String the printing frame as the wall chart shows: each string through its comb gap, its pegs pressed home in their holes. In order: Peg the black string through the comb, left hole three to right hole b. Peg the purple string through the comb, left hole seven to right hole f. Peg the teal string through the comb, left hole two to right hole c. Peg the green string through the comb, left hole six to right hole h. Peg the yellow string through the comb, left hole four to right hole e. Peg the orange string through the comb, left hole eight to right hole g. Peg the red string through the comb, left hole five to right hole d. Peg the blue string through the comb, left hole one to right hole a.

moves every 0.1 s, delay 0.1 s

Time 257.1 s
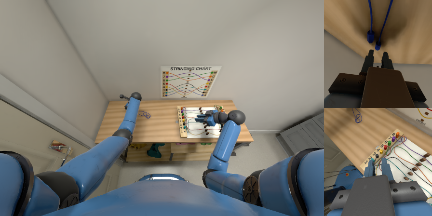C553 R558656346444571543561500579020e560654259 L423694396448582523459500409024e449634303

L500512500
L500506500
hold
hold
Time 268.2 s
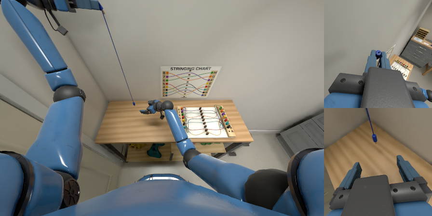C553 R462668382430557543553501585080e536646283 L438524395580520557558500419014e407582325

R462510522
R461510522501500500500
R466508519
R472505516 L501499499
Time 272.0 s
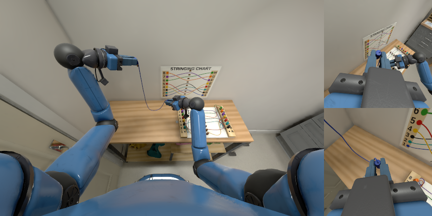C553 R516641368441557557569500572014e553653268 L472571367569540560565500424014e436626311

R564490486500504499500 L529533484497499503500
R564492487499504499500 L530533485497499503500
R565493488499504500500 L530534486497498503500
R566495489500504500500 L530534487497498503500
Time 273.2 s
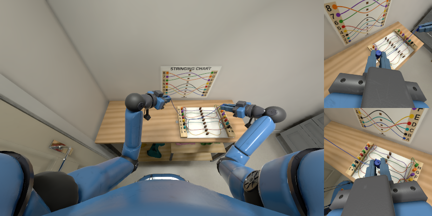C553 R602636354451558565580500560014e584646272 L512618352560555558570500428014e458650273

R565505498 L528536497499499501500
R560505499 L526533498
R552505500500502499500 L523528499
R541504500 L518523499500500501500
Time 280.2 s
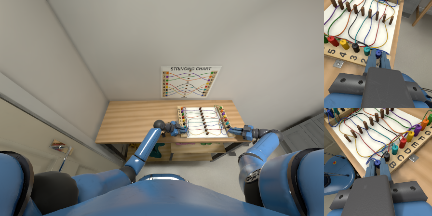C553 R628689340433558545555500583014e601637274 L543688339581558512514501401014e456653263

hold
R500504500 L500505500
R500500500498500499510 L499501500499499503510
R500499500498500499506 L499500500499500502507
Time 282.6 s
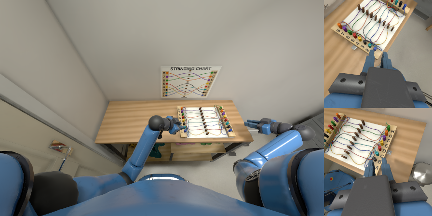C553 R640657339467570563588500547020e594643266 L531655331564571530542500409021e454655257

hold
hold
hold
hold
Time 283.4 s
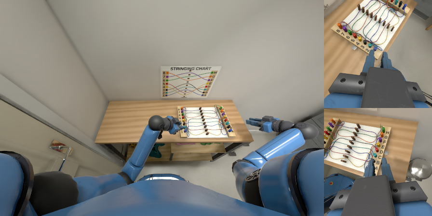C553 R641654340470571564590500543020e594643267 L531655331564571530542500409021e454655257

hold
hold
hold
hold
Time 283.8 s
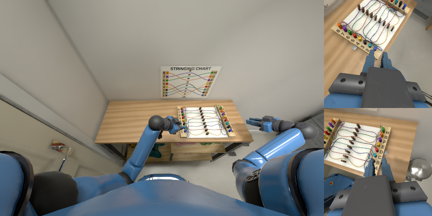C553 R641654340470571564590500543020e594643267 L531655331564571530542500409021e454655257

hold
hold
R500500500
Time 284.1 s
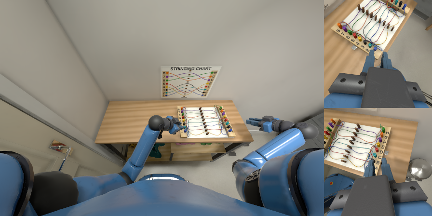C553 R641654340470571564590500543020e594643267 L531655331564571530542500409021e454655257

done
